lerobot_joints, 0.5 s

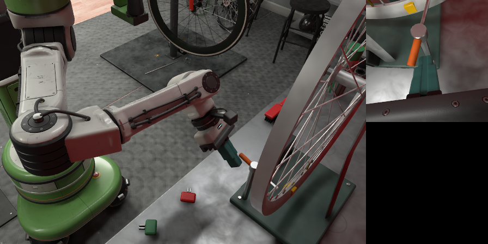R joints 36 93 -91 119 -130 76 78, 831 167 1029, 67 13 -73, 19 -98 0, 0. Torso joints 425. Camera 1066 -302 1662, -47 53 -70, 72 69 4
{"j1.pos": 36.1, "j2.pos": 92.5, "j3.pos": -90.5, "j4.pos": 119.1, "j5.pos": -129.8, "j6.pos": 76.5, "j7.pos": 77.8, "grip.pos": 0, "t1.pos": 425.1}

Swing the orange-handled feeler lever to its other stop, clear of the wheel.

{"j1.pos": 28.8, "j2.pos": 92.2, "j3.pos": -90.9, "j4.pos": 111.8, "j5.pos": -129.9, "j6.pos": 76.5, "j7.pos": 77.6, "grip.pos": 0, "t1.pos": 425.9}
